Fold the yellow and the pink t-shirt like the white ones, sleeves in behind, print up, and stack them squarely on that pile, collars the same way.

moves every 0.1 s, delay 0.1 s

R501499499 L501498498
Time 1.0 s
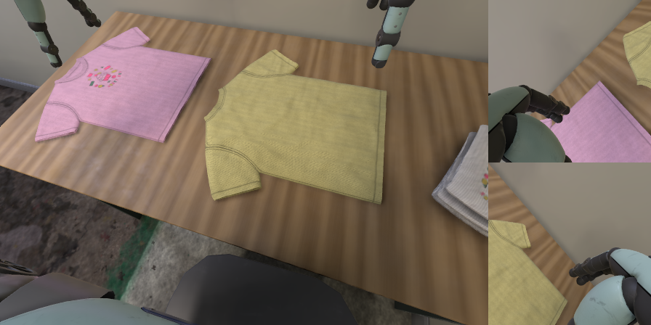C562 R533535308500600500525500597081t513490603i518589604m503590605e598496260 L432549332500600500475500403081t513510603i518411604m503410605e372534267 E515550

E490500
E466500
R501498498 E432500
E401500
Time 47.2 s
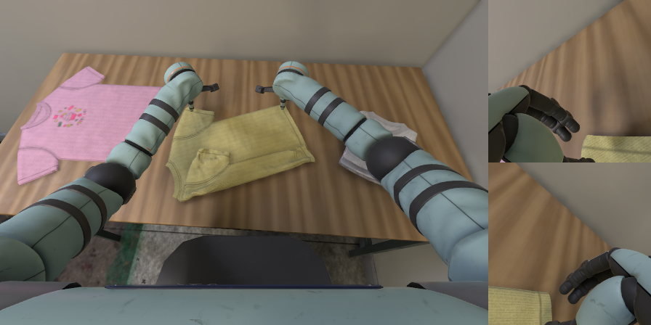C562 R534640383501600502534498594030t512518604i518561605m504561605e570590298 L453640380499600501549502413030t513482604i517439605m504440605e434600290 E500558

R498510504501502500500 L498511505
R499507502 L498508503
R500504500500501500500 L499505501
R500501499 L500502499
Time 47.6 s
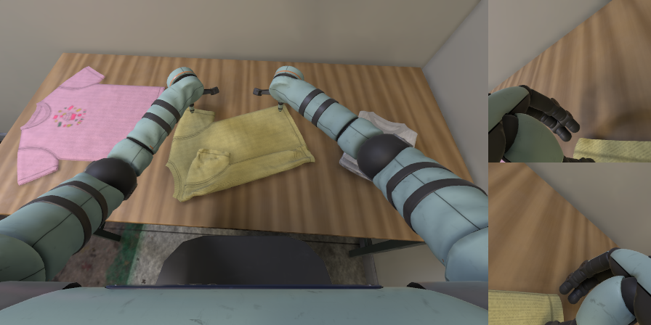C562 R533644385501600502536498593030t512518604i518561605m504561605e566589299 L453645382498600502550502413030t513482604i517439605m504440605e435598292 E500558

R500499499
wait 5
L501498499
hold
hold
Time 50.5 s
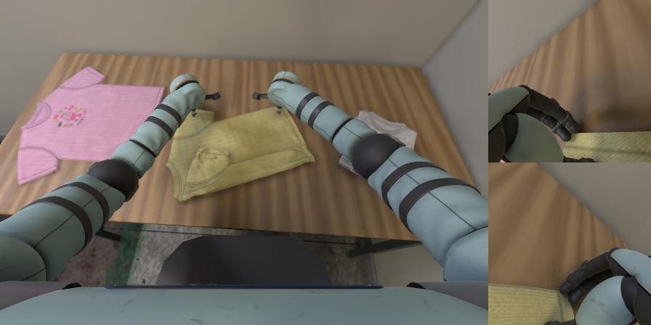C562 R533649385501600502537498593030t512518604i518561605m504560605e563589300 L453649382498600502550502413030t513482604i517439605m504440605e436599292 E500558

Rm500501500
R500501498t501503500i500498500m500499500 L500501499t500498500i500501500m500501500
R500501497t501508499i500495499m500498500 L501501498t500493499i500504499m500503499
R500501497t502516496i499490498m500495499 L501501497t501486497i500508498m500505498
R499501497t502524492i499485496m500491498 L501500497t502479494i500513497m500507498
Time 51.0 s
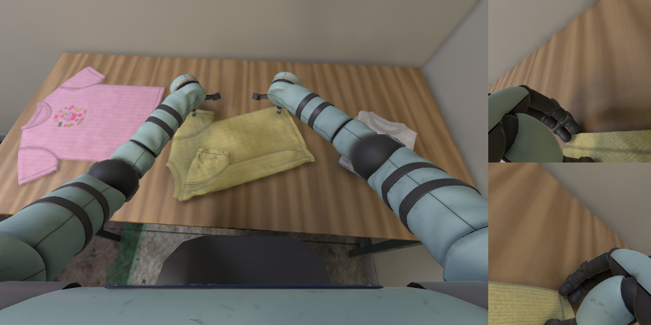C561 R533649385501600502537498593027t513520604i518559605m504560605e563590300 L454649382499600502550502413027t512480604i517441605m504441605e436599292 E500558

R499500497t502523491i499485495m500491497 L501500497t503477492i500514496m500508498
R499500497t501514494m500493498 Li500511496m500507498
R499500496t501508497i500493497m500495499 L501499497t501488496i499510497m500506499
R499499496t501506498i500493498m500497500 L501499496t501490496i499510497
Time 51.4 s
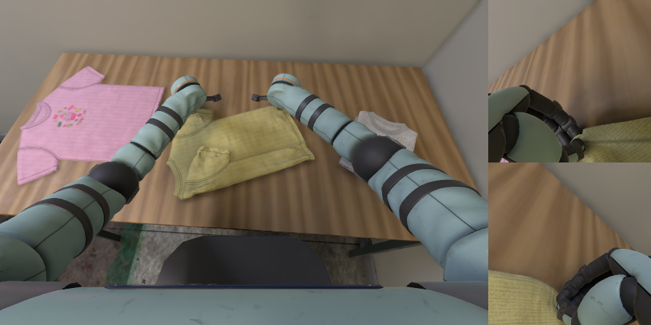C562 R532649384501600502537498593000t514540598i517547602m504549602e563590299 L454649380498600502550502413000t514462600i518451603m504450602e436600290 E500558

R500499496t502508497i500491497m500497500 L501500496t501488495i499512496m500504500
R500500496i500491497m500497500 L501500497t502489495i500512496m500504499
R499501497t502510496i500489496m500496500 L501501497t502488494i500513495m500504499
R499501497 L501501497t502488495m500504499
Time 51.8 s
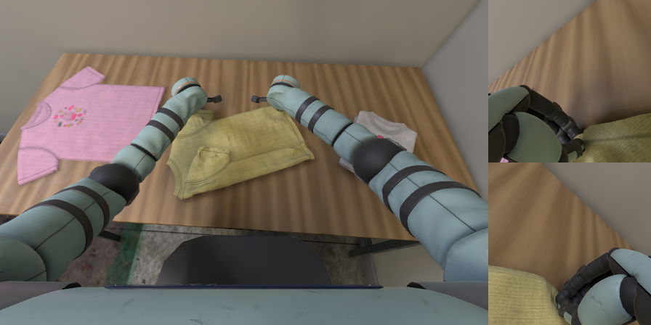C562 R532649383501600502537498593000t514541599i518547603m504546602e564591299 L454649380498600502550503413000t514462601i517451604m504453603e436601290 E500558

R499501497t502511495i499488495m500497499 L502501497t502485493i499515494m500505499
R499501497t502512494i498487495m500496499 Lt502484492
R500502497 L501502498t502484492i499516494m501505498
Rt503512494 Lt502483492i499517493m501505498
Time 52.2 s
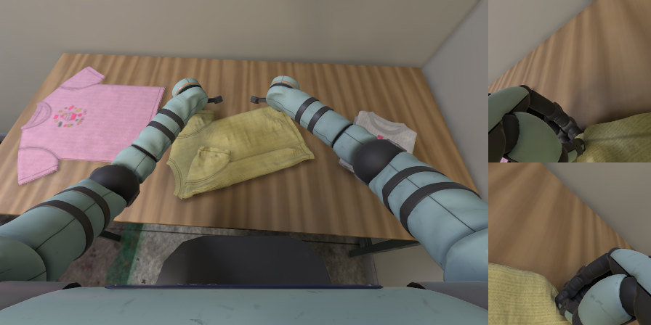C561 R531649382500600502537498593000t512542599i516546603m503544602e564592298 L455649379498600502550503413000t514462601i517451604m503454603e436601290 E500558

Ri501486494m501496499 Lm500506498
R501501499t504513494i502485494 L500501498t502482491
Li501517493
Rt503515493m500496498
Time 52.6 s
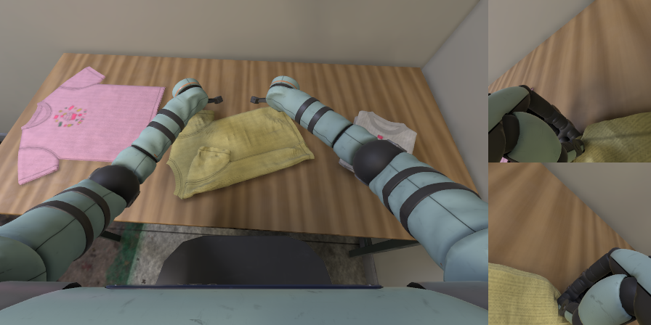C561 R531649382501600502537498593000t512541600i514546604m504543603e564592298 L455649379498600502550503413000t512462601i514451604m503455603e436601290 E500558

Ri502484493 Li503517493
Lt504481490m501506497
Rt504515492m500495498
Li503518492
R500501499t504516492 L500500499
R500498498 L500497498
R501494497i501483492 L501492497
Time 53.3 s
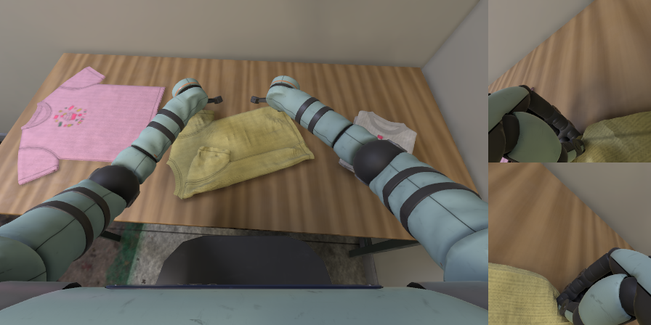C561 R532649382501600502537498593000t512542600i515546604m503543603e564592298 L455649379498600502550503413000t513462602i515452605m503455603e436601290 E500558

R502490495t504516491m501495497 L501487497
R501487494 L502486496
R501489495m501494497 L501488496
R501492497 L500492497
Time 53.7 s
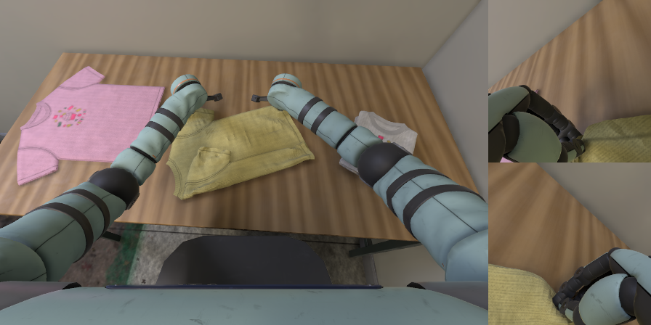C562 R532647380501600502537498593000t512543600i519544604m503543603e567593296 L455646378498600502550502413000t513462602i515452605m503455603e435602288 E500558

L500496498
hold
hold
hold
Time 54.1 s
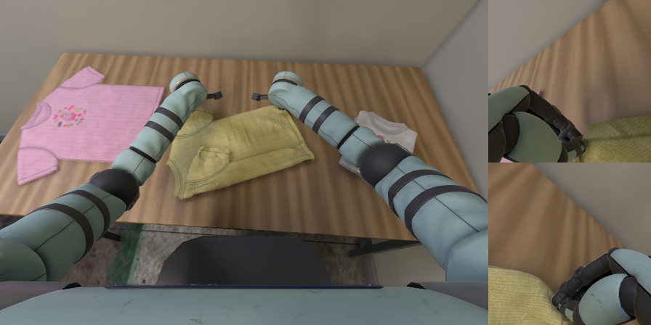C562 R532644380501600502537498593000t513543600i519544604m504543603e568593297 L455644377498600502550502413000t513462602i515452605m503455603e435602288 E500558

R500497499t503515492i497486493m500495497
R501496500t502507497i498491496m500498499
R501496500501500500500t501493502i499500499m500505501
R501497500t500487504i499504501m500506502
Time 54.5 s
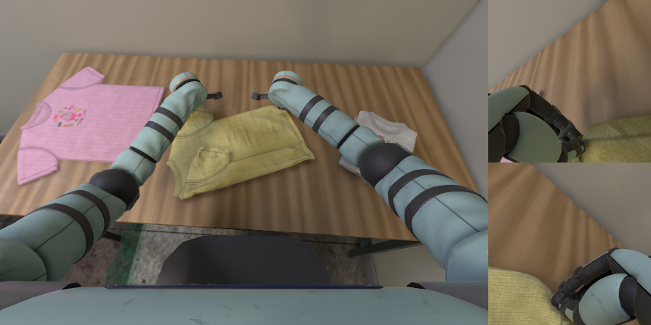C562 R532644380501600502537498593000t513543601i520543604m503543603e568593297 L455644377498600502550502413000t513462602i515452605m503455603e435602288 E500558

R501497500t500484504i499509501m500509502 L500498499
R500496501501500499500t500490503i500504501m500504501
R500496500t500490501i499508500m500507500
R501497500t500498500i499502500m500502500
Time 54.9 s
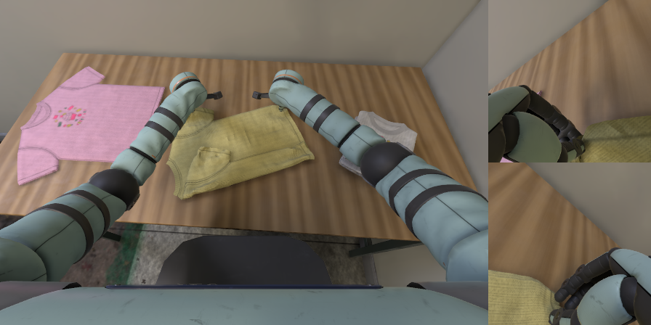C562 R533643381501600503537497593009t512529605i519551605m503551605e568592297 L455644377498600502550502413000t513462602i515452605m503455603e435602288 E500558

R501497500t500494500i499506500m500506500
R501496500501501500500t500499500i500501500m500501500
R501496500t500493500i500506500m500506500
R500497500t500498500i500501500m500501500
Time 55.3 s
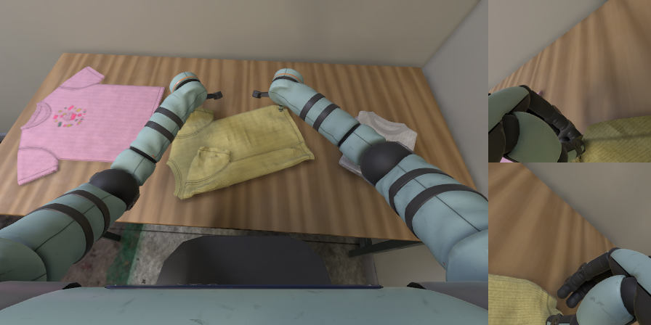C562 R533642381502600504537496593019t512524605i518555605m503556605e568592297 L455644377498600502550502413000t513462602i515452605m503455603e435602288 E500558

R500497501501500500500t500493500i500506500m500506500
R500496500t500494500i500506500m500506500
R501497499
hold
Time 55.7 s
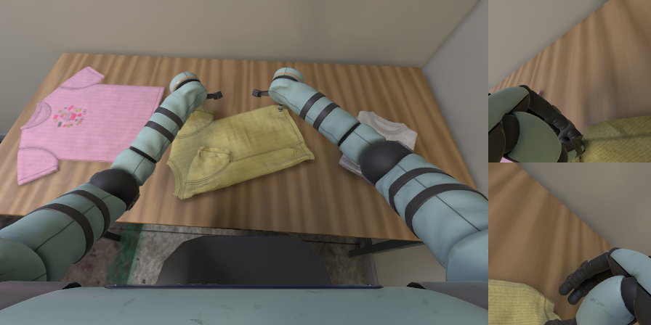C562 R533641382502600505537495593031t512518605i518561605m503561605e568592297 L455644377498600502550502413000t513462602i515452605m503455603e435602288 E500558

hold
hold
R498499498500497499500
R496501497501493499500t501501500i500499500m500499500
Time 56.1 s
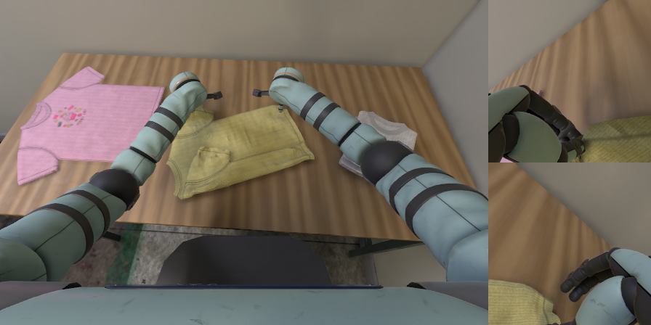C562 R533641382502600505537495593036t512515605i518564605m503564605e568592297 L455644377498600502550502413000t513462602i515452605m503455603e435602288 E500558

R494502496502489500500
R493503495502487500500
R494504496501488499500
R495505497501489500500
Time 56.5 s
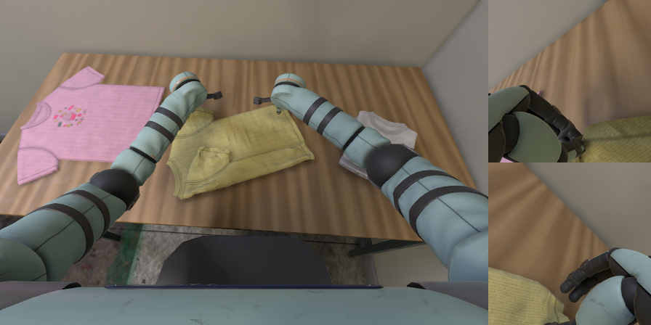C562 R530643381502600507521492597034t513516605i518563605m503563605e571593296 L455644377498600502550502413000t513462602i515452605m503455603e435602288 E500558

R498506498500493500500
R499507498500496500500
R499506499500497500500
R500505499
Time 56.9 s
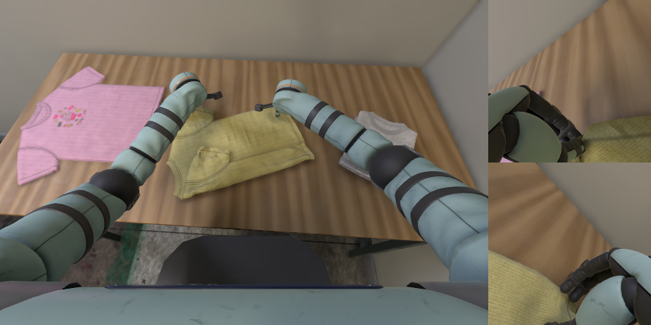C562 R529647380502600508511492599034t513516605i518563605m503563605e572593296 L455644377498600502550502413000t513462602i515452605m503455603e435602288 E500558

hold
hold
hold
R501499499
R501500499t499500500
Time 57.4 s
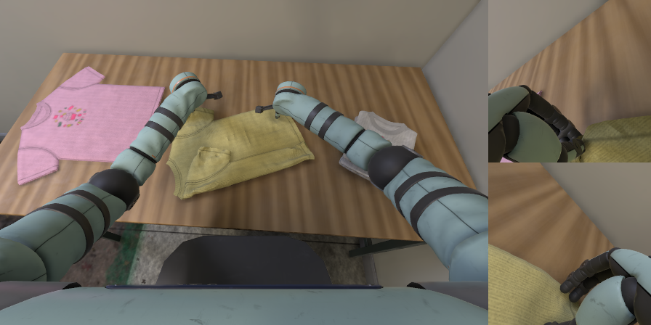C562 R529648381502600508510492599034t513516605i518563605m503563605e572593296 L455644377498600502550502413000t513462602i515452605m503455603e435602288 E500558

R500501499
hold
R500501499
hold
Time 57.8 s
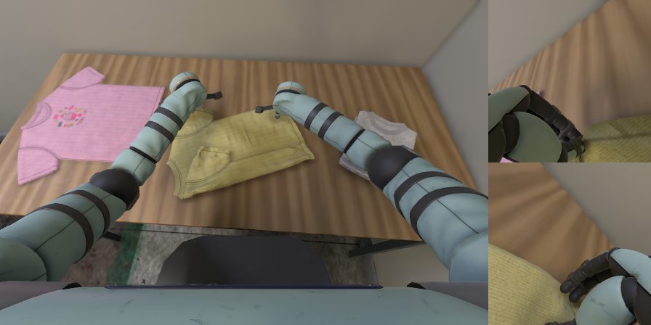C562 R529648381501600508510492599034t512516605i518563605m503563605e572593296 L455644377498600502550502413000t513462602i515452605m503455603e435602288 E500558

R501502499
Rt500499499
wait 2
Rt500501501i500498500m500499500
R501501498t501508500i500494499m500497499
R501502497t502517497i499489498m500494498
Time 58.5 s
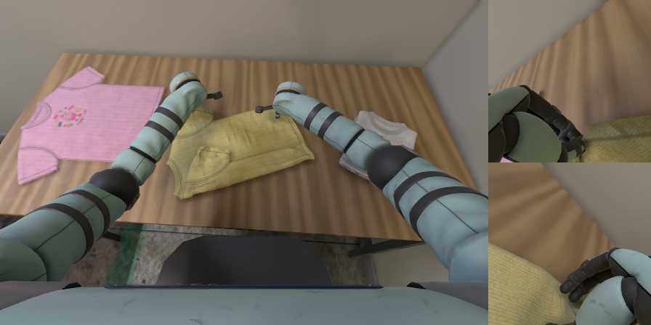C562 R529648381501600507510493599033t512516604i518562605m503562605e572593296 L455644377498600502550502413000t513462602i515452605m503455603e435602288 E500558

R501502497t502525493i499484496m500491498
R500501497t502523492i499486496m500491498
R500500497t501513496m500493499
R500499497t501506499i500495499
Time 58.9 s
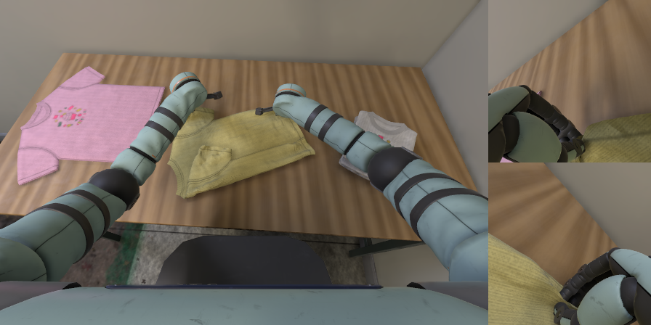C562 R529649380502600507510493599003t514536600i517549602m503554603e572594295 L455644377498600502550502413000t513462602i515452605m503455603e435602288 E500558

R500500496t500503500i500496500
Rt500502500m500498501
R500501497t500500501
R500502497
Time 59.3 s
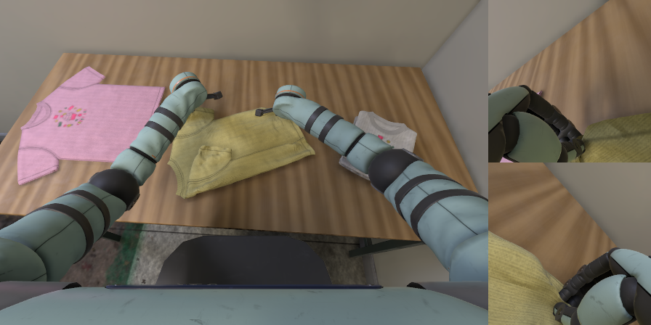C562 R529649379502600508510492599001t514536601i517549604m503550604e573594295 L455644377498600502550503413000t513462602i515452605m503455603e435602288 E500558

R500502496t500499501i501497500
R500502496t500503499i500494499m500497500
R500502496
R500503496t501510496i500490496m500495498
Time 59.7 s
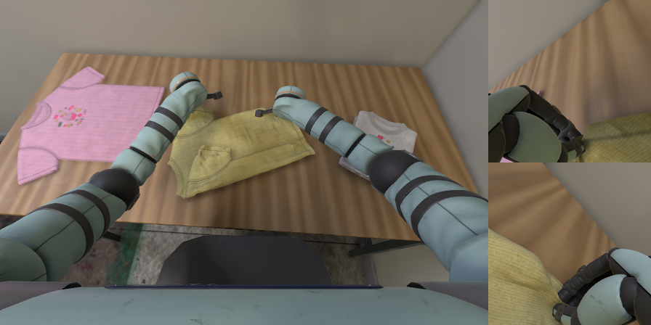C562 R529649378501600508510492599000t514536602i517548604m503549604e573595294 L455644377498600502550502413000t513462602i515452605m503455603e435602288 E500558

R500503496
R500502496t502517492i499486494m501494498
R500502496t502518491i499485493
Rt502518491i499484493m500494498
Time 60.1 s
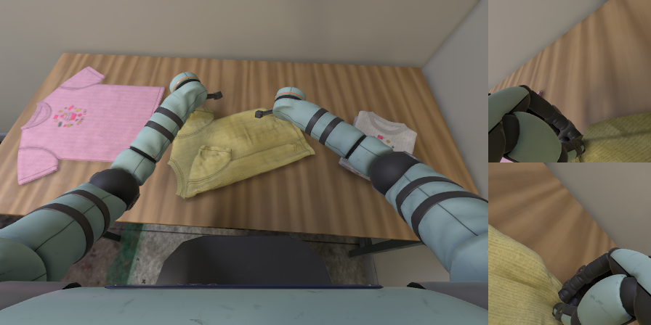C562 R529649378501600508510492599000t513536602i517548604m504546604e573595294 L455644377498600502550502413000t513462602i515452605m503455603e435602288 E500558

Rt502519491m500494497
Ri499483493
R500502498
Rt504519490m500494497
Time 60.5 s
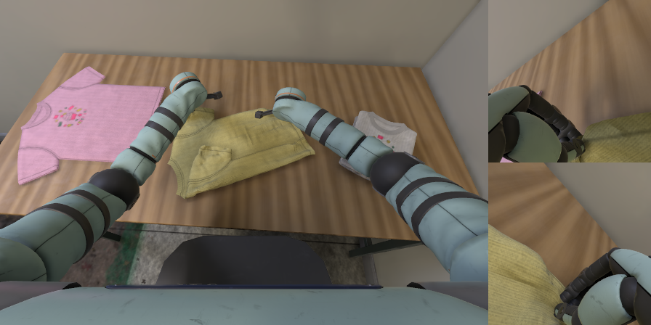C562 R529649377501600508510492599000t512537602i514549605m504546604e574595294 L455644377498600502550502413000t513462602i515452605m503455603e436602288 E500558

Ri502482492m500493497
hold
Rt503520490
hold
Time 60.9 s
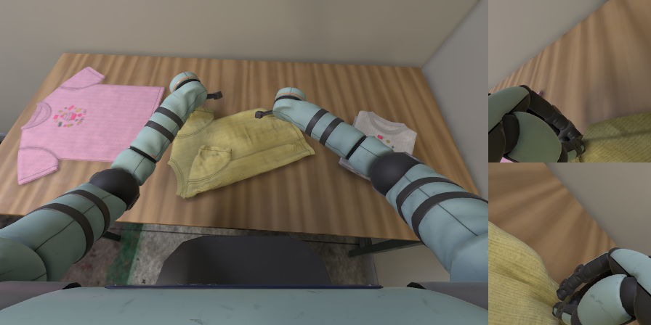C562 R529649377502600508510492599000t514537602i521546604m503544603e574595294 L455644377498600502550503413000t513462602i515452605m503455603e435602288 E500558

Ri495485493
Rt502520490m501494497
hold
Ri493487494
Rm501493497
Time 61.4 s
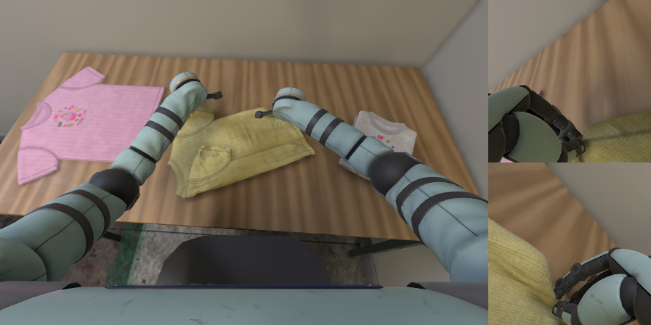C562 R529649377502600508511492599000t514537602i524544604m503545604e574595294 L455644377498600502550502413000t513462602i515452605m503455603e435602288 E500558

hold
Ri496485493
Rt503520490
hold
